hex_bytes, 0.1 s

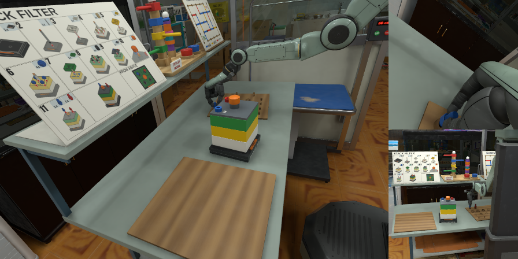R 55 435 975, -1 100 1, -88 -1 47, 0, tips 19 44 149, 21 72 150, 8 53 79, -13 49 71. Base. Camera 494, -6 50 86, 99 12 0

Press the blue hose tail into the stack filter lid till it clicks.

85E7CF77E7FE8007F2FFF8097F08068008008008008008008008027F4800800800
